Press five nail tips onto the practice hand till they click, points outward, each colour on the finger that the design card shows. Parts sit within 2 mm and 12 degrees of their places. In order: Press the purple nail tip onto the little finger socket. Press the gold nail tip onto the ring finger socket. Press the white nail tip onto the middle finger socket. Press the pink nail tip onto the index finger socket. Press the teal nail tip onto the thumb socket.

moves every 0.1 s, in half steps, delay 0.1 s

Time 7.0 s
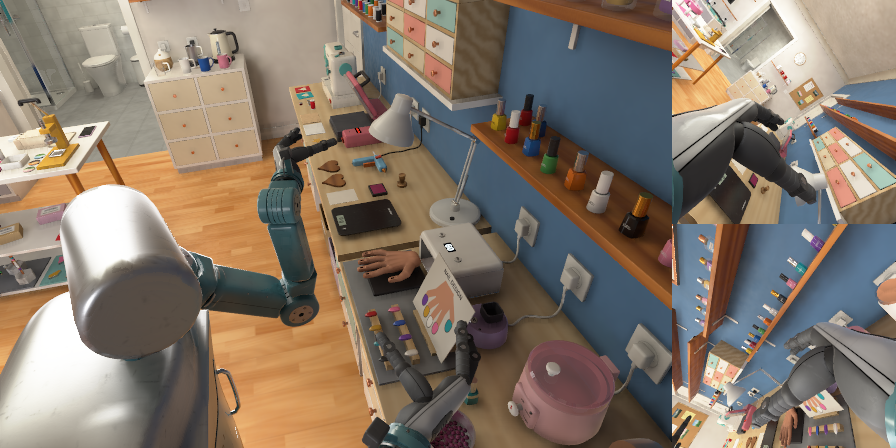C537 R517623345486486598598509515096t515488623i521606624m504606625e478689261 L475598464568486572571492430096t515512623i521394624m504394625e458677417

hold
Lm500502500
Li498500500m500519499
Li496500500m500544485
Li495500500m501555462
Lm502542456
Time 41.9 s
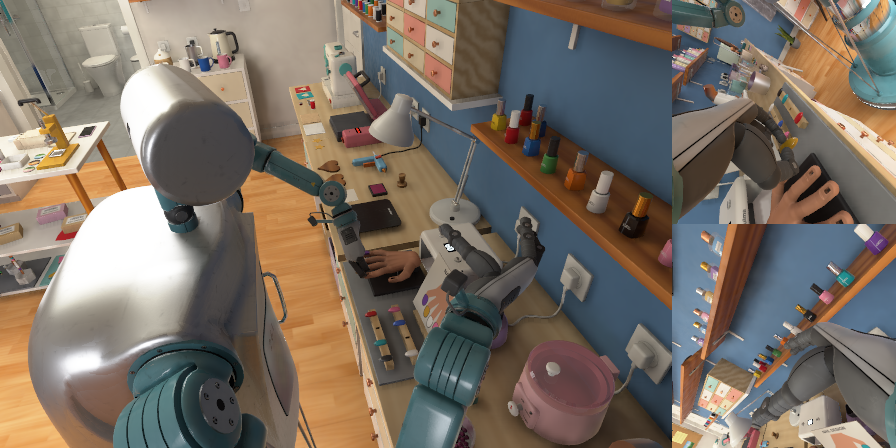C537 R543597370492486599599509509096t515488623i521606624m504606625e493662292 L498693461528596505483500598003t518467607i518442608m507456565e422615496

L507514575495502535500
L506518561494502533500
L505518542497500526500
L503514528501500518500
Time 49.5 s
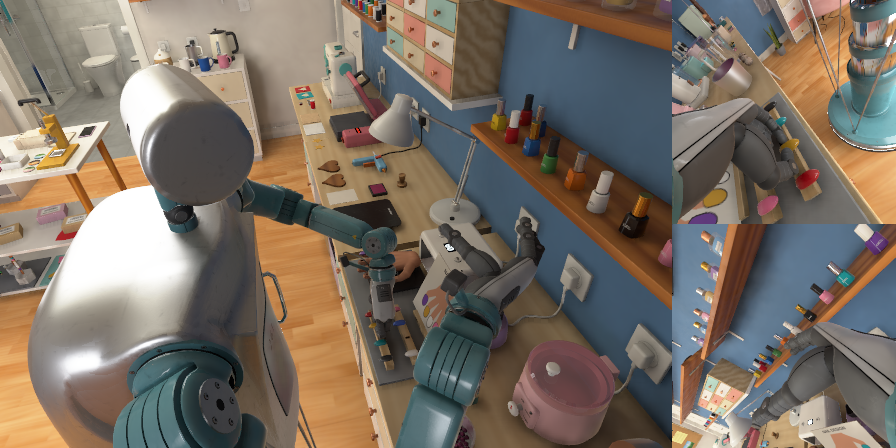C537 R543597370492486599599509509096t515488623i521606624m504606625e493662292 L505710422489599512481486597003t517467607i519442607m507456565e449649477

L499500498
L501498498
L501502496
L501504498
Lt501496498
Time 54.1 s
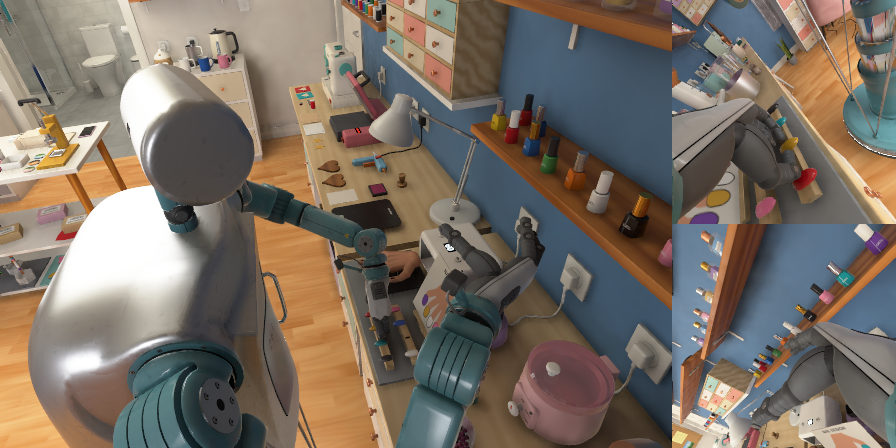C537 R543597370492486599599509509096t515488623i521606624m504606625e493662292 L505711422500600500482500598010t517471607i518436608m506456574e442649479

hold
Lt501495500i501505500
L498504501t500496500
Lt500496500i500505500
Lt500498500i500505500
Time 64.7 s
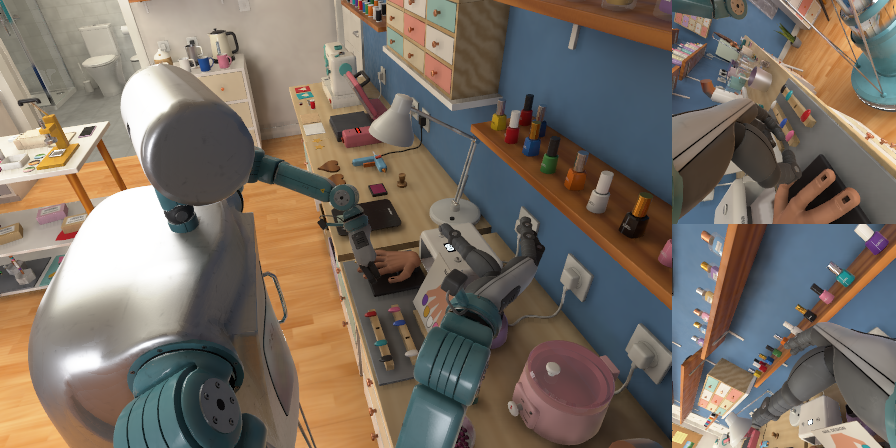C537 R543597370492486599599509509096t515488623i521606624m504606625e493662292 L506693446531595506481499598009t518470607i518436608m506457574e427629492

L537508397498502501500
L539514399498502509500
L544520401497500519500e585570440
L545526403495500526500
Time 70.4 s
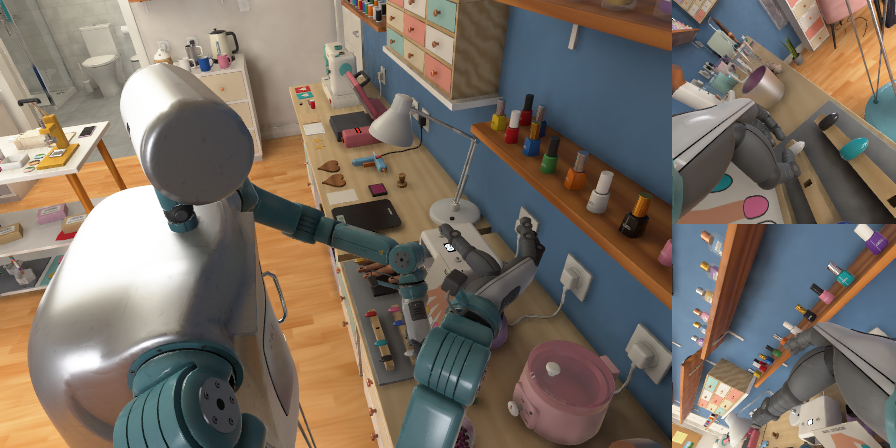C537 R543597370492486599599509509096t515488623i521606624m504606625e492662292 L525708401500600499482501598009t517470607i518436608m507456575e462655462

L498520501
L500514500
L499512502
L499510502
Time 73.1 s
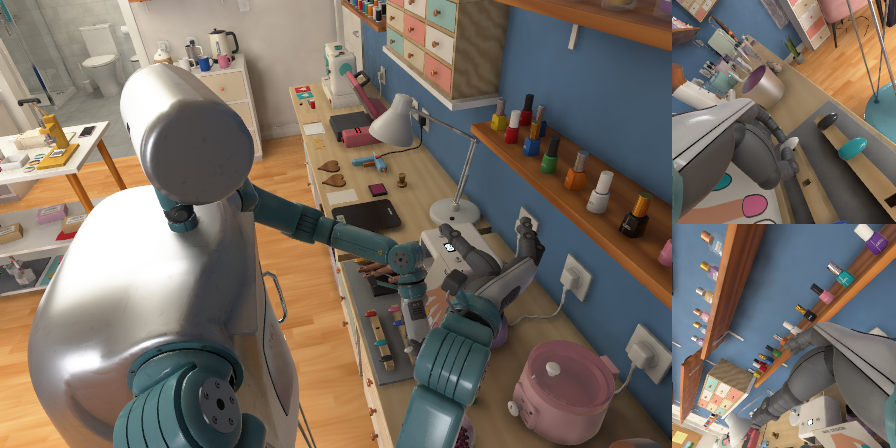C537 R543597370492486599599509509096t515488623i521606624m504606625e492662292 L524708402500600499481501598003t518467607i518442608m507456566e462655462

hold
L501498502
L494484510501500496500
L487468520503500489500
L475458540505500480500
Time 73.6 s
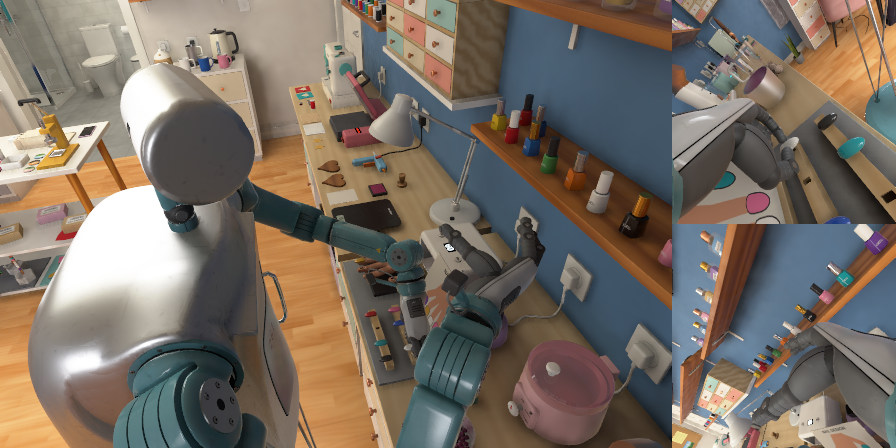C537 R544597370492486599599509509096t515488623i521606624m504606625e492662292 L524705403503600500481501598003t518467607i518442608m507455564e461654463

L465454557505500474500
L459458573506500469500
L455466580506500469500
L455476587506502476500
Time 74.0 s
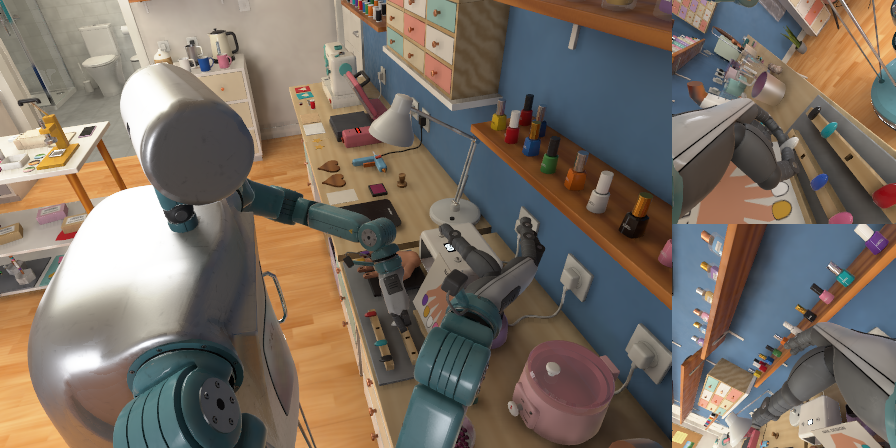C537 R543597370492486599599509509096t515488623i521606624m504606625e492662292 L517696416522597504481500598003t518467607i518442608m507455564e449649476

L456482590504502482500
L461488593501500489500
L463492595
L466496598500500508500
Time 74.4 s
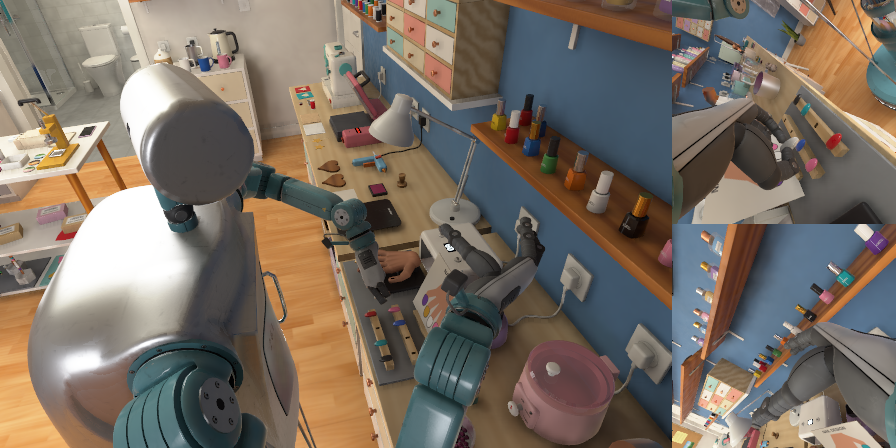C537 R543597370492486599599509509096t515488623i521606624m504606625e492662292 L508692437534594506481500598003t518467607i518442608m507455564e428631491

L470500599498500517500
L476506597496500524500
L479510592496500530500
L482514581494500533500
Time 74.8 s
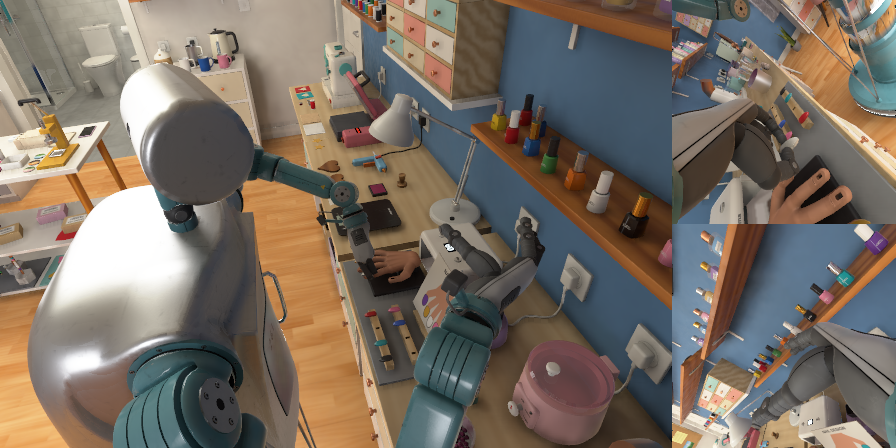C537 R543597370492486599599509509096t515488623i521606624m504606625e492662292 L501693458518598504482499598003t518467607i518442608m507455564e426623494

L486516570494500531500
L491516550496500524500
L494514533498500517500
L496508518
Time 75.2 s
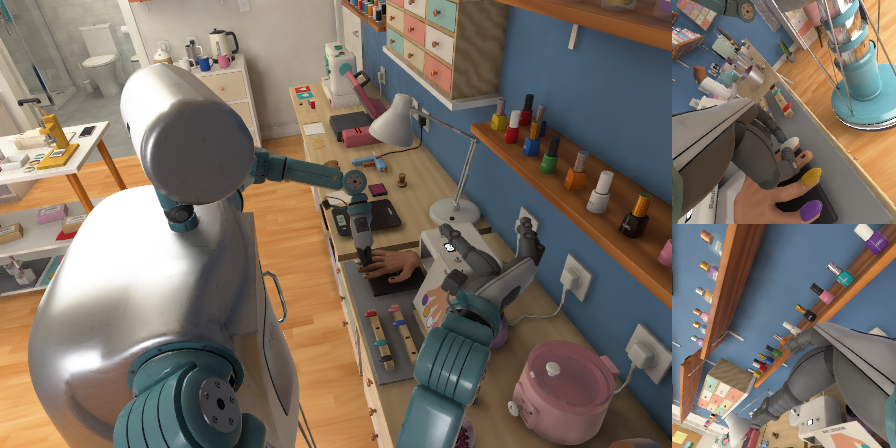C537 R544597370492486599599509509096t515488623i521606624m504606625e492662292 L498697469501600500482500598003t518467607i518442608m507455564e430627493

hold
hold
hold
L498512499
L495524497
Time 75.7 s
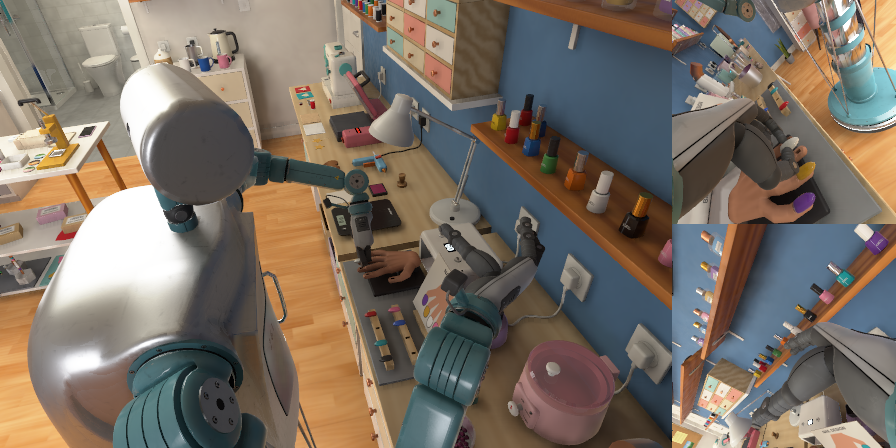C537 R543597370492486599599509509096t515488623i521606624m504606625e492662292 L498697470500600501482499598003t518467607i518442608m507455564e430628493

L495524497
L498516499
hold
hold
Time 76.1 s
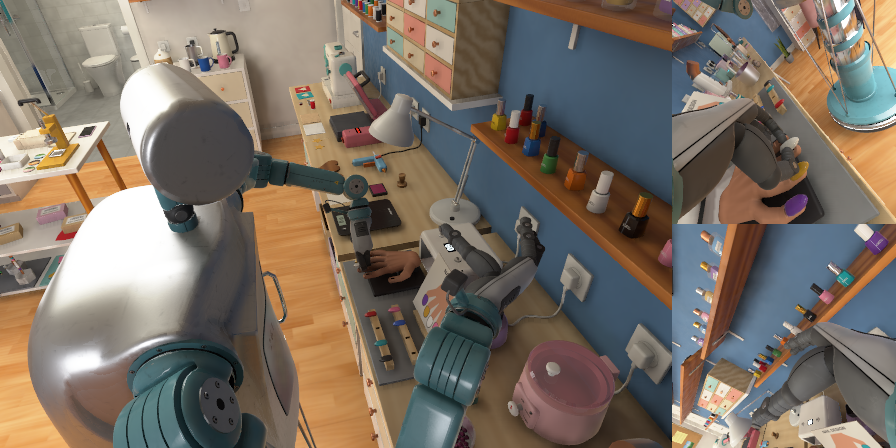C537 R543597370492486599599509509096t515488623i521606624m504606625e492662292 L497701469500600501482499598003t518467607i518442608m507455564e430629492

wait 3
L500502500
hold
L500504500502498501500
L501506502
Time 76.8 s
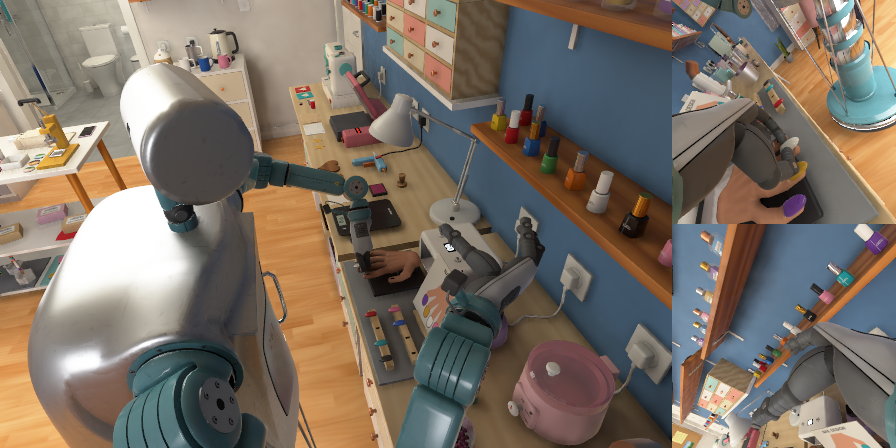C537 R543597370492486599599509509096t515488623i521606624m504606625e492662292 L497701469500600501482499598003t518467607i518442608m507455564e430630492

L502504499500500500500
L500502500
L500502500
hold
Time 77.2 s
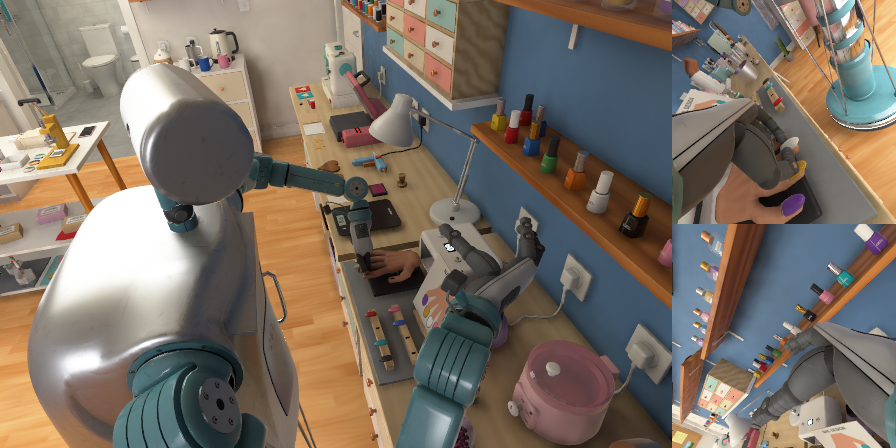C537 R543597370492486599599509509096t515488623i521606624m504606625e492662292 L497702470500600501481499598003t518467607i519442608m507455564e431630492

hold
L500504500502500501500t500494497i501506497
L499508498506500500500t500493496i501507496
Lm500500499
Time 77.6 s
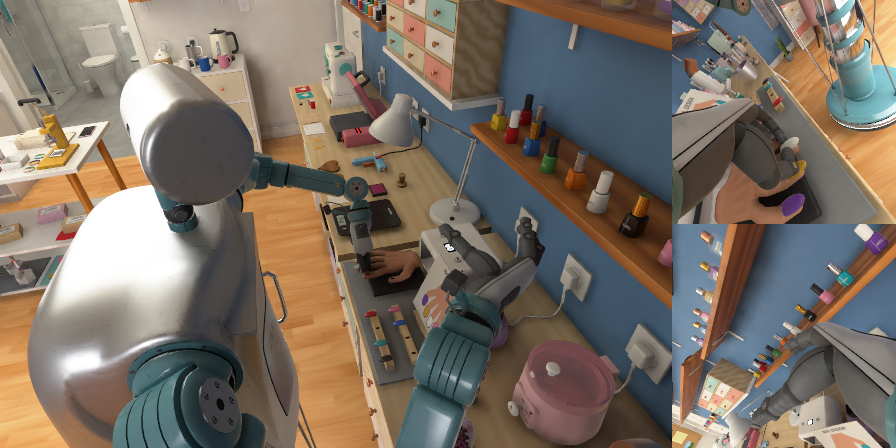C537 R543597370492486599599509509096t515488623i521606624m504606625e492662292 L498702469499600503481497598003t518467607i518442608m507455564e431630492

hold
hold
L498510499502500501500t501490495i502510495
L498514499t501489495m500500499
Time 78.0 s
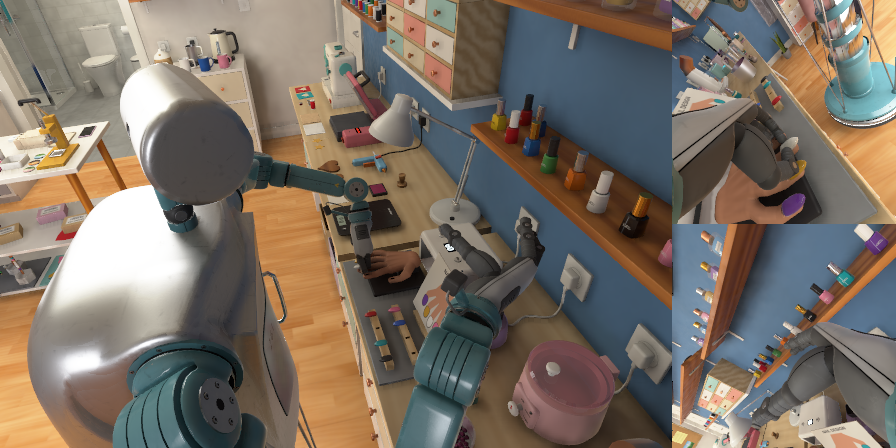C537 R543597370492486599599509509096t515488623i521606624m504606625e492662292 L498703470499600504481496598003t518467607i518442607m507455563e431630492

L498514499502500501500
hold
hold
L498504501t500492496i501508497
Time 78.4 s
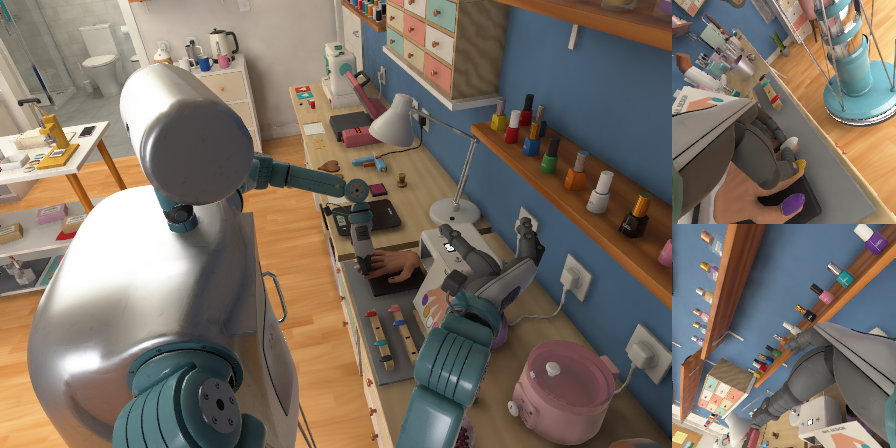C537 R543597370492486599599509509096t515488623i521606624m504606625e492662292 L498703470499600506481494598003t518467607i519442607m507455563e431630492

L500500500t500497499i500503499
L500500500t500501500i500499500
L500498500t500502500
L501490496496500499500t500503500i500497500
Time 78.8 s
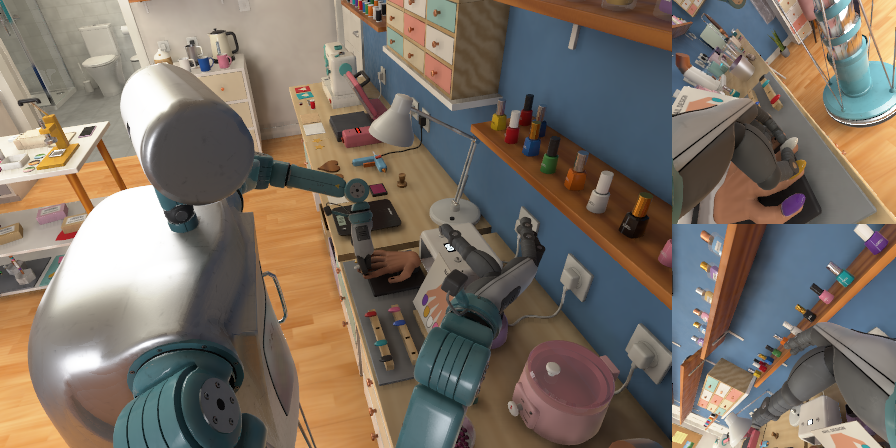C537 R544597370492486599599509509096t515488623i521606624m504606625e492662292 L498703470499600506481494598004t517467607i518442607m507455563e431630492

L504484491493500498500t500503500i500497500
L507490486493500498500i499496500m500501505
L506500482m500501506
L503510487i499497501m500500506
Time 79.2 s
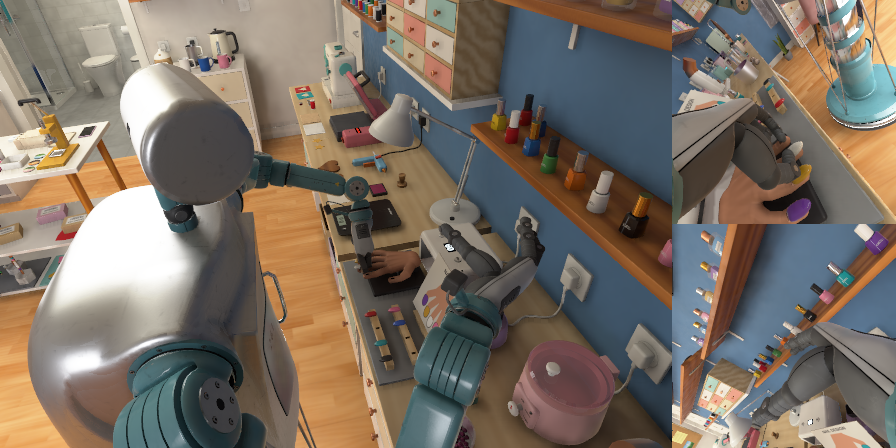C537 R543597370492486599599509509096t515488623i521606624m504606625e493662292 L498701468500600502481498598008t517470607i518439607m507455563e431630492

L501514496498498501500t500499500m499500506
L498516501m499500505
L496520501
L496524501m500500502
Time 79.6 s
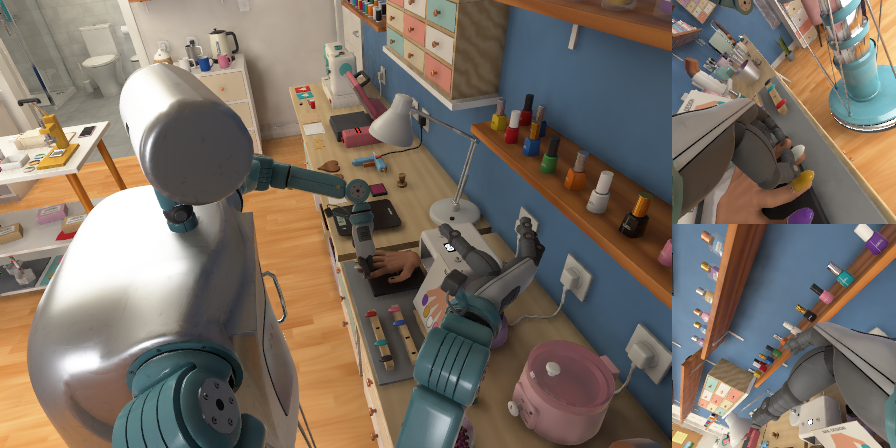C537 R543597370492486599599509509096t515488623i521606624m504606625e492662292 L499702466500600501480499598007t517468604i517436608m506456572e431631491

L496526501t500503503
L496522499
Lt500504505
hold
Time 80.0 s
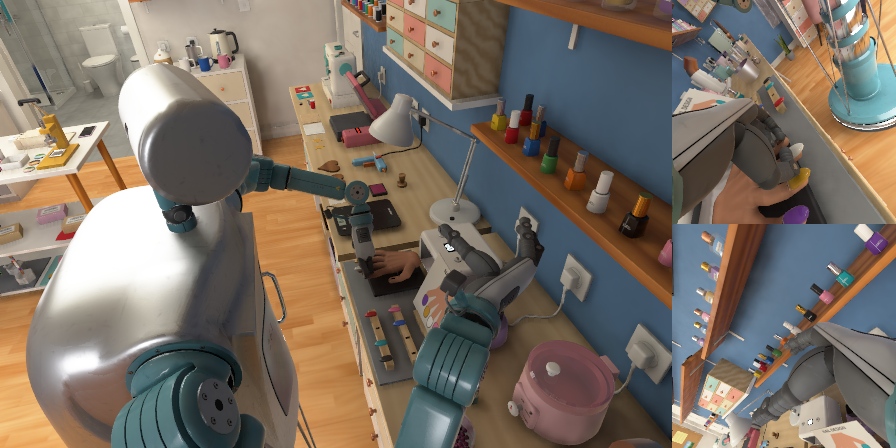C537 R543597370492486599599509509096t515488623i521606624m504606625e492662292 L499704467500600502480498598007t517468603i517436608m506456573e431631491

Lt500505506
hold
Lt500506507
Lt500506507
L498518499t500507508
L498512501
L498508501t500507508
L499506502t500508508
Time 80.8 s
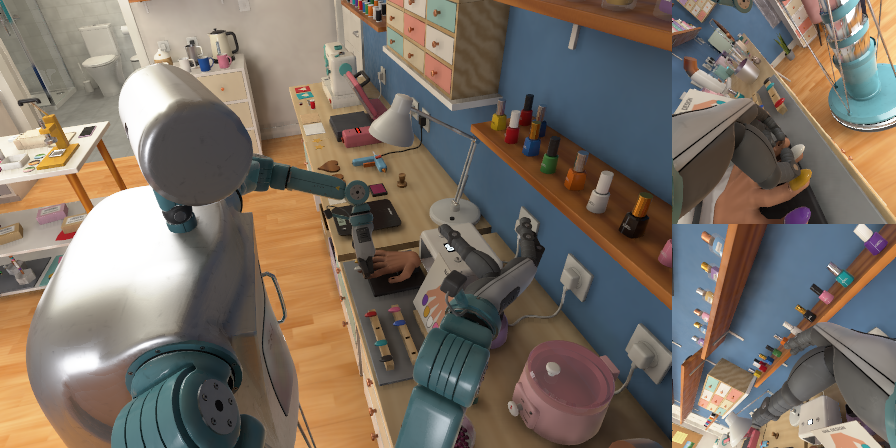C537 R543597370492486599599509509096t515488623i521606624m504606625e492662292 L499703466500600502480498598008t518469606i517436608m506456573e431631491

L499506502
hold
L499502502500502500500t499508504
L500488500499502498500
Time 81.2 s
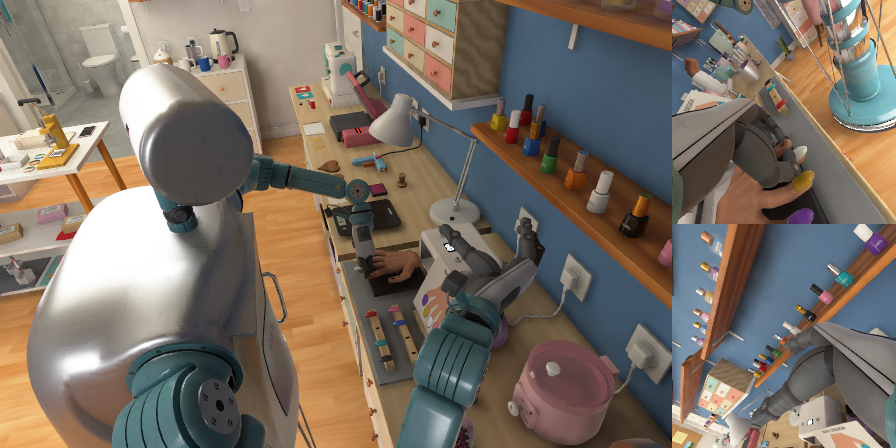C537 R543597370492486599599509509096t515488623i521606624m504606625e492662292 L499702466500600501480499598008t518469609i517436608m506456573e431631491

L502476493502500491500t499508502
L505466478503500481500t500501499
L510466460505500472500t500495496
L519472447504500468500t500494495m500500501
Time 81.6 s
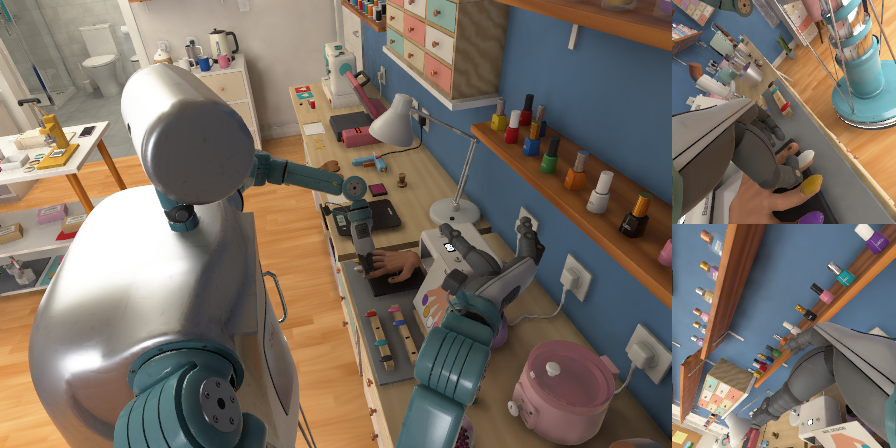C537 R543597370492486599599509509096t515488623i521606624m504606625e493662292 L500697463509600503481498598015t517476611i517436608m506456573e427625494

L528486435502500475500
L540500425500502485500
L548514423498502501500
L554528430496500516500t500499500
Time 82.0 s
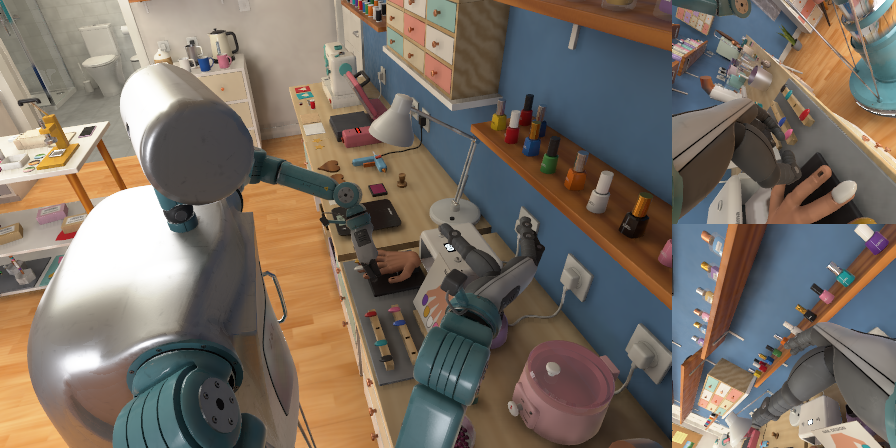C537 R543597370492486599599509509096t515488623i521606624m504606625e493662292 L507694449524597505481500598010t517471606i517436608m506457574e431631491

L549540442495500526500
L542548454494500531500
L531546469495500526500
L520538480496500516500
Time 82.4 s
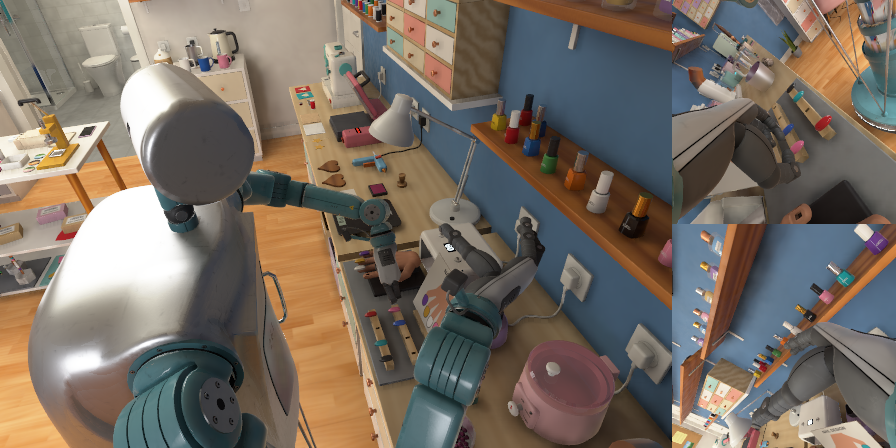C537 R544597370492486599599509509096t515488623i521606624m504606625e493662292 L516703437505600501481500598009t517470607i517436608m506457574e447644481

L510524489500500508500
L503512495
L502502499500500500500
hold
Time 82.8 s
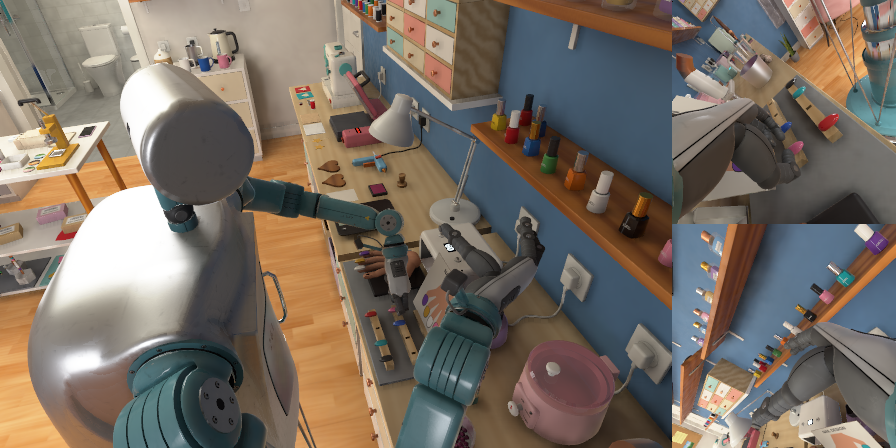C537 R543597370492486599599509509096t515488623i521606624m504606625e493662292 L518707435500600500481500598009t517470607i517436608m506457574e450646478

L500500500
hold
hold
L500510500
L500520500
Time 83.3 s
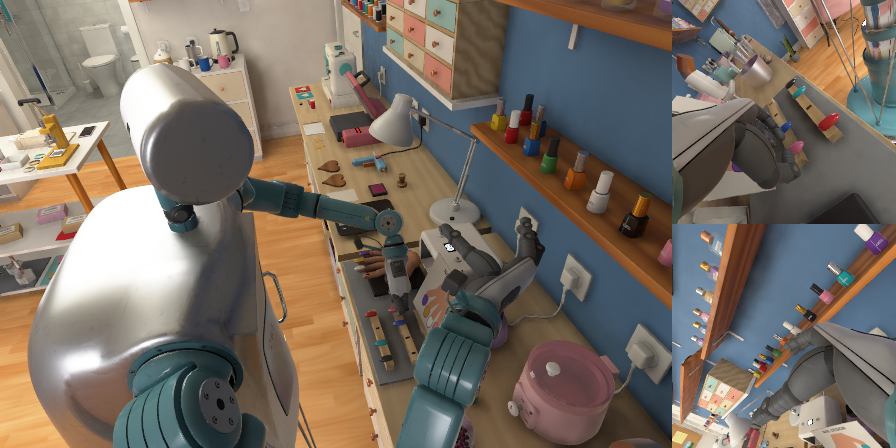C537 R543597370492486599599509509096t515488623i521606624m504606625e492662292 L518708435500600500481500598009t517470607i517436608m506457574e450646478

L499520498
L500514500
L501510502
L501508502
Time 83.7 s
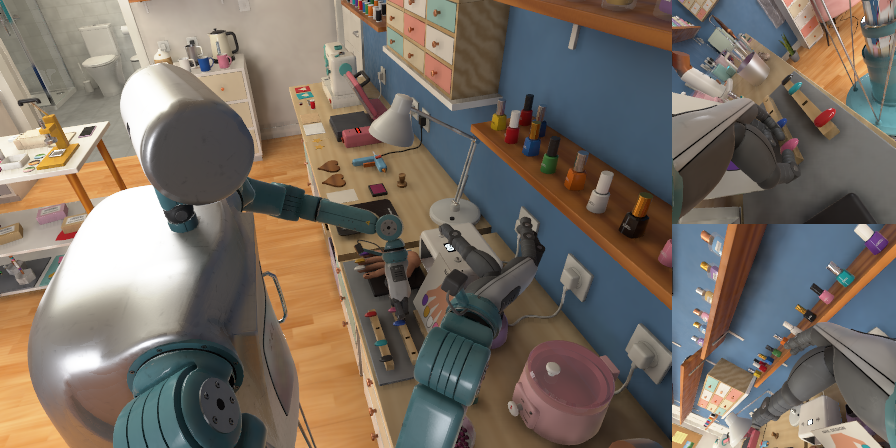C537 R543597370492486599599509509096t515488623i521606624m504606625e492662292 L518711435500600499481501598009t517470607i518436608m506457574e450647477

hold
L499506502
hold
hold
Lt500496500i500505500
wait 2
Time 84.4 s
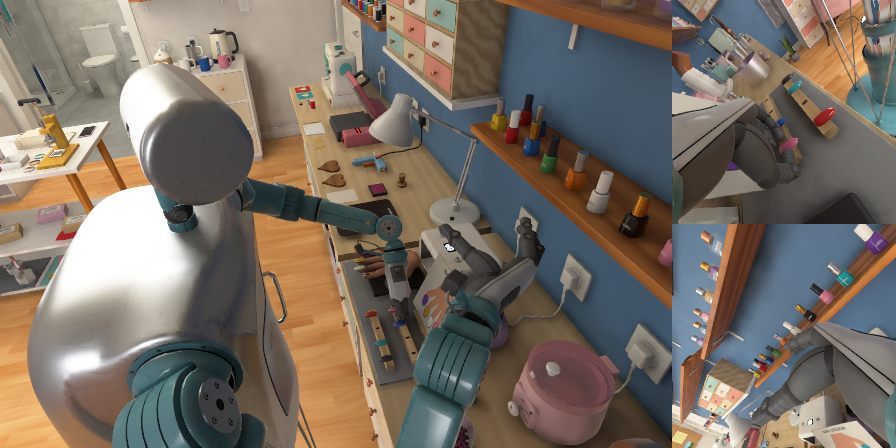C537 R543597370492486599599509509096t515488623i521606624m504606625e492662292 L518711435500600499481501598008t517469606i518436607m506457574e450648477

Li500504500
Lt500503500i500504501
Li500504501
Lt501500500i500499500
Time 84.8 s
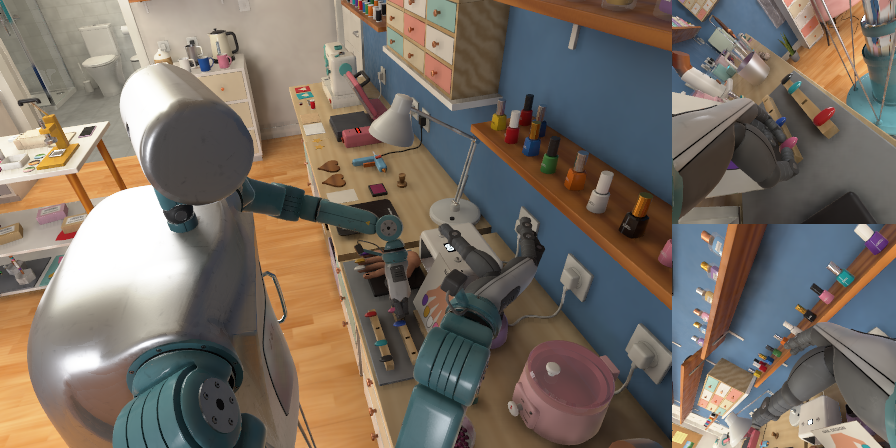C537 R543597370492486599599509509096t515488623i521606624m504606625e492662292 L518711435500600499481501598004t517468606i518442608m506457574e450648477

Lt501496499i501501499m500500498
L499504502t500495499i500502499m500500497
L501498502m500500497
L502494499t500497499i500503499m500500497
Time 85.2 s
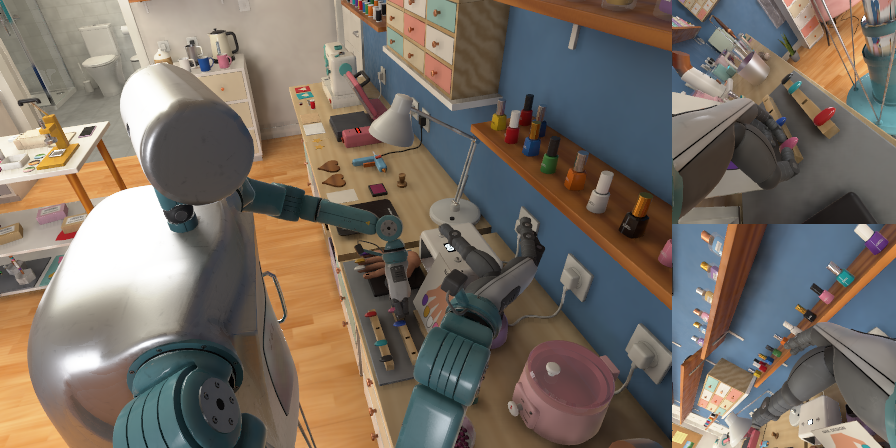C537 R543597370492486599599509509096t515488623i521606624m504606625e492662292 L518711435500600499481501598003t518467606i519442607m506456572e450648477

L502488499t501496498m500500497
L500484500i501504498m500500497
L500482500
L500486500t500496498m500500497
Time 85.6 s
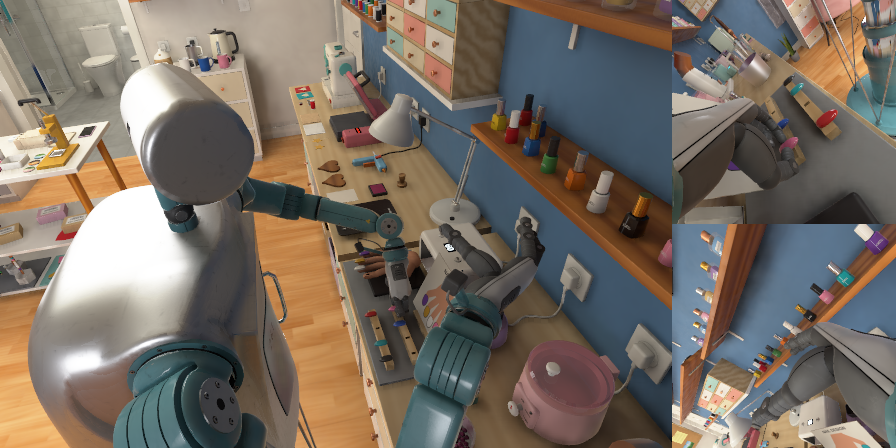C537 R543597370492486599599509509096t515488623i521606624m504606625e493662292 L518709435500600500481500598003t518467607i518442608m506456569e450647478

hold
hold
Lm500499498
hold
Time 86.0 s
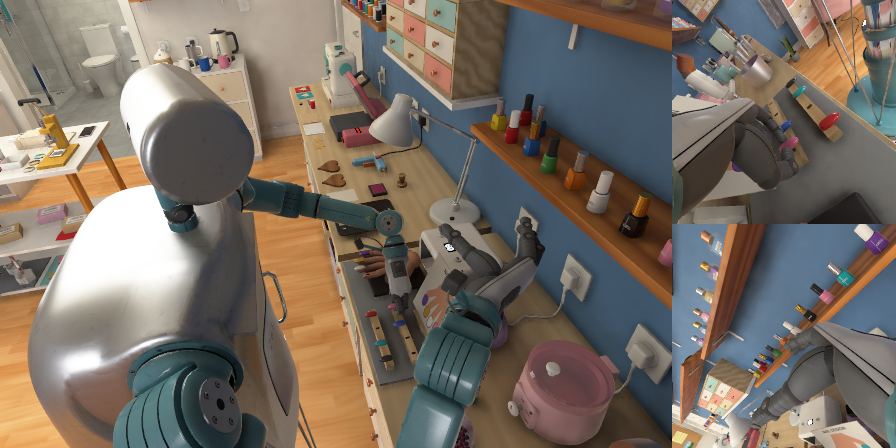C537 R543597370492486599599509509096t515488623i521606624m504606625e492662292 L518708435500600500481500598003t518467607i519442608m506456565e450646478

L500498500
L495482505501500496500
L490464511502500491500
L479450522504500482500
L468444535505500474500
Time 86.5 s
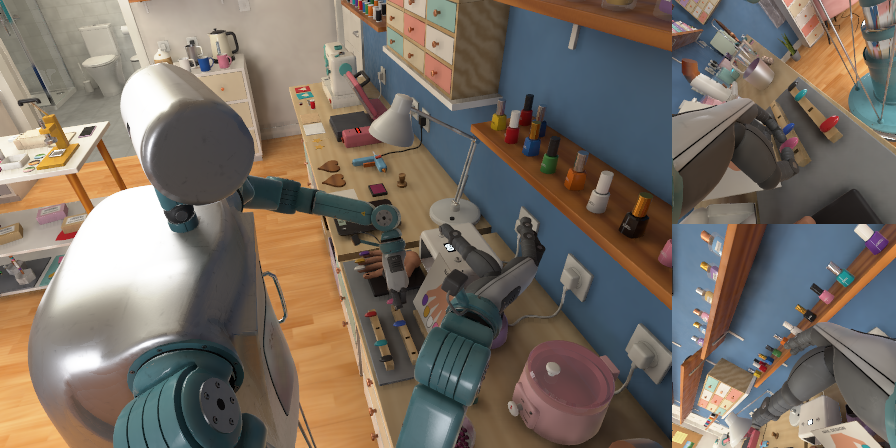C537 R544597370492486599599509509096t515488623i521606624m504606625e492662292 L517703437505600501481500598003t518467607i519442608m506455564e448644481

L454450552505502474500
L449460565505502478500
L454478574501500496500
L462496576499500513500
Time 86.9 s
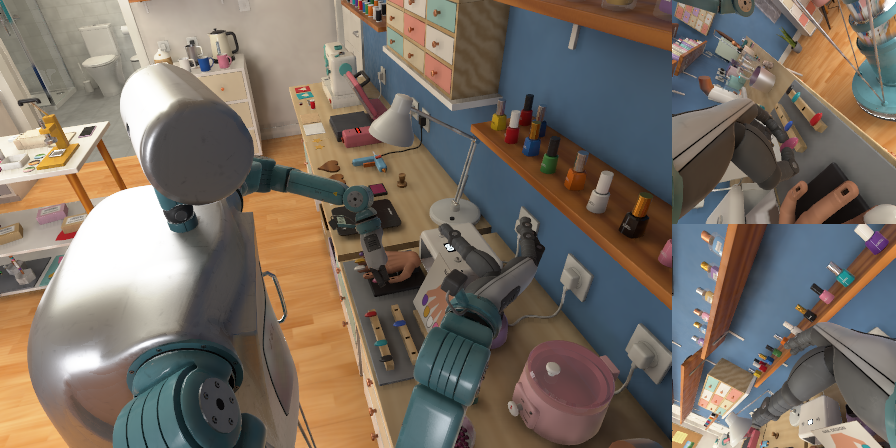C537 R543597370492486599599509509096t515488623i521606624m504606625e492662292 L507692451521598504482499598003t518467607i519442608m506455564e430629492

L474512565497500526500
L484518550495500528500
L492520533496500524500
L495518522498500515500
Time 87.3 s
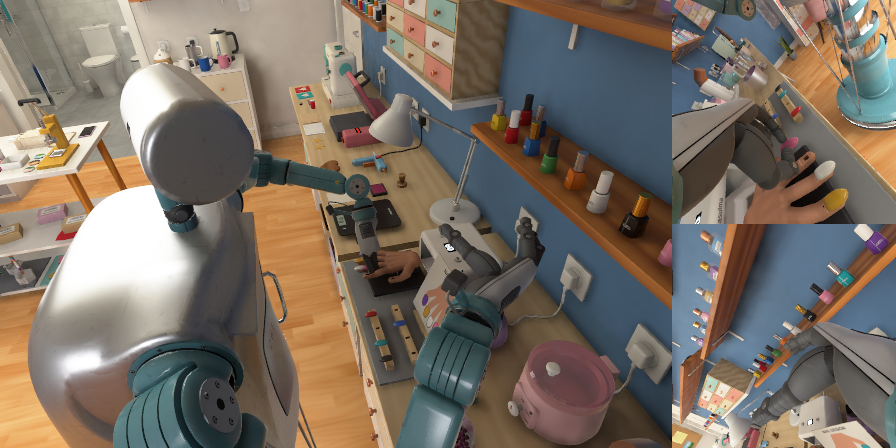C537 R544597370492486599599509509096t515488623i521606624m504606625e492662292 L503696462503600501482499598003t518467607i519442608m506455564e432629492

L496512509500500508500
hold
hold
hold
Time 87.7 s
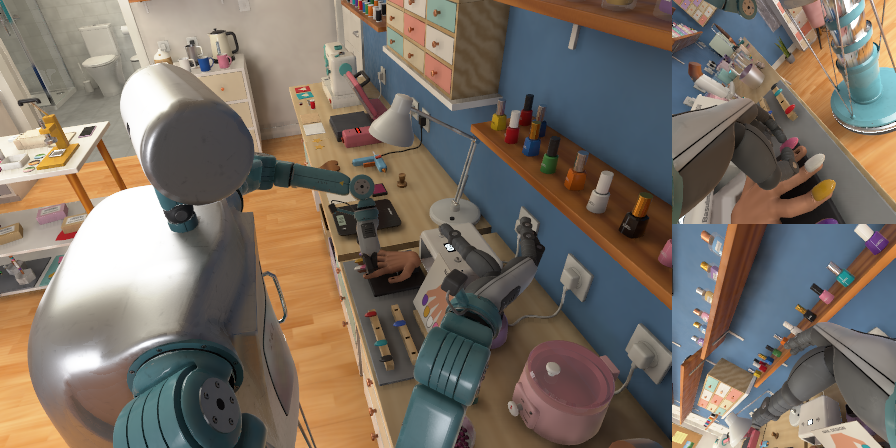C537 R543597370492486599599509509096t515488623i521606624m504606625e492662292 L502697463500600501482499598003t518467607i519442608m506455564e433631491

L498512499
L496522499
L496524499
L498516501
hold
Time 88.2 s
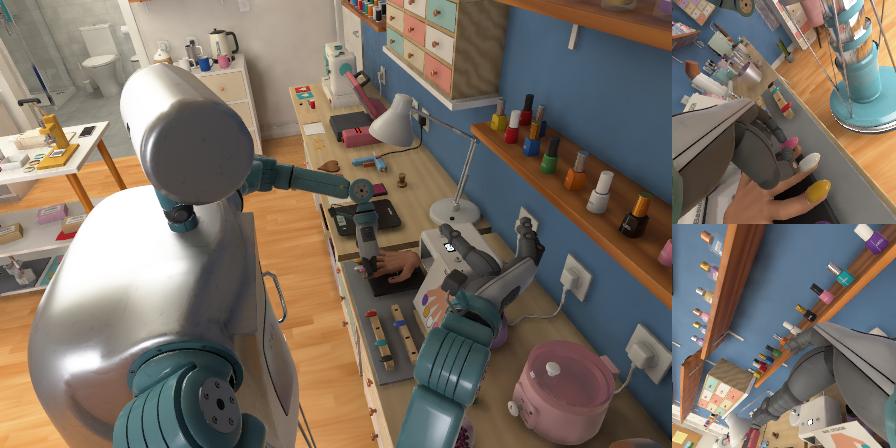C537 R543597370492486599599509509096t515488623i521606624m504606625e492662292 L501701463500600501482499598003t518467607i519442608m506455564e433632491

hold
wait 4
L502502499
L500506500
L499508498
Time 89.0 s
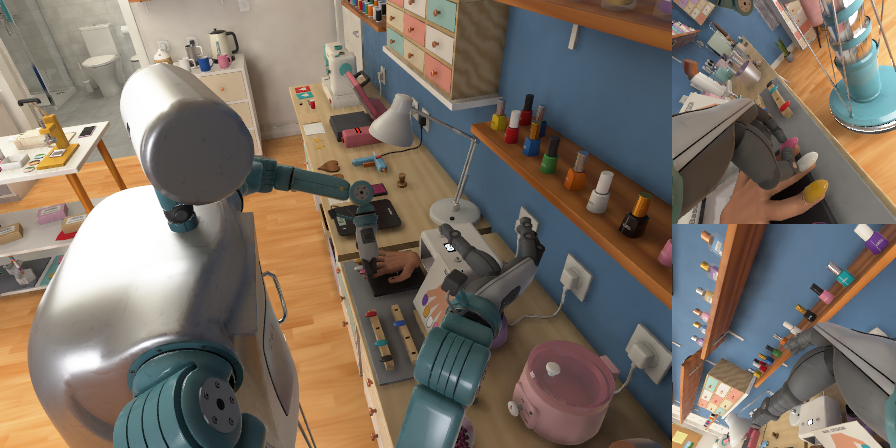C537 R543597370492486599599509509096t515488623i521606624m504606625e492662292 L501702463500600501482499598003t518467607i519442608m506455564e433633490

hold
hold
hold
L500506500502500501500t501494497i501506497
